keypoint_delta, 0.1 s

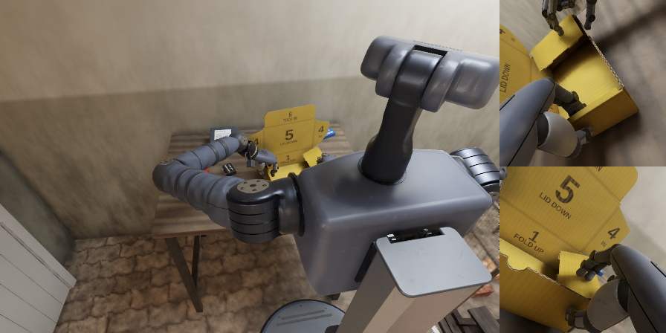R 256 803 811, -8 84 53, -13 -54 83, 48, tips 15 15 125, 24 78 125, 6 80 126, -10 40 66, -21 39 60. L 40 829 817, 2 100 1, -96 2 -27, 4, tips 15 -38 122, 22 -56 124, 6 -56 122, -10 -43 56, -22 -42 51. Base. Camera 873, -3 69 73, 100 4 0

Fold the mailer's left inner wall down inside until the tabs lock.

R503510504498494503503514480t500501500i500500500m500487497r500500500l500500499 L500517498501500498492501496t504474488i499512495m499509496r500500501l500500500 B500500500
